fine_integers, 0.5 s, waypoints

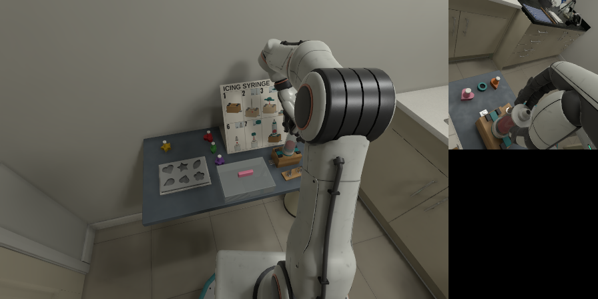R 577 -96 173, 2 -2 -100, -68 -74 0, 38, tips 21 34 177, 34 93 178, 9 93 178, -14 61 80, -31 59 73. Base. Head 2 50. Camera 20 159 719, 65 2 -76, 3 -100 0
57744,-9626,17258,29172,-11374,355,3816,2122,3363,17668,3416,9275,17834,908,9342,17813,-1403,6142,7963,-3083,5897,7269,0,0,0,293,8640

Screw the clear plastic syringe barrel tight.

57642,-9437,17246,19712,-24415,83,2365,2222,5541,17151,3223,8160,17502,876,8230,17394,-1422,6182,7922,-3021,5895,7277,-6,30,-1,284,8642
